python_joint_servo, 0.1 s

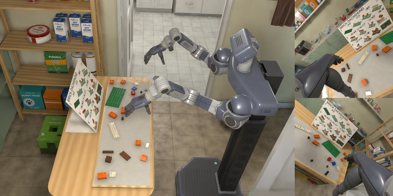R joints 69 75 -51 104 67 -97 20, 472 -347 1120, 0 0 -100, 100 0 0, 96, tips 15 -12 123, 21 106 124, 4 106 125, -13 107 122, -28 104 102. L joints -44 79 49 88 -54 -97 -26, 568 129 1131, 0 0 -100, -100 0 0, 96, tips 15 12 123, 21 -106 124, 4 -106 125, -13 -107 122, -28 -104 102. Torso joints 593. Base. Camera 558 1243 2253, -2 -74 -67, -100 -1 4
right.servo_j([1.208, 1.315, -0.882, 1.807, 1.165, -1.688, 0.342])
right.gripper.move(0.096)
right.move_thumb(0.015, -0.012, 0.123)
right.move_index(0.021, 0.106, 0.124)
right.move_middle(0.004, 0.106, 0.125)
right.move_ring(-0.013, 0.107, 0.122)
right.move_little(-0.028, 0.104, 0.102)
left.servo_j([-0.771, 1.372, 0.853, 1.541, -0.942, -1.697, -0.448])
left.gripper.move(0.096)
left.move_thumb(0.015, 0.012, 0.123)
left.move_index(0.021, -0.106, 0.124)
left.move_middle(0.004, -0.106, 0.125)
left.move_ring(-0.013, -0.107, 0.122)
left.move_little(-0.028, -0.104, 0.102)
torso.move(0.593)
base.move(0.000, 0.000, 0.000)

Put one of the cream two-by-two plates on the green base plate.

right.servo_j([1.205, 1.313, -0.884, 1.801, 1.164, -1.685, 0.338])
left.servo_j([-0.770, 1.372, 0.853, 1.534, -0.941, -1.694, -0.444])
base.move(0.025, -0.036, -0.001)
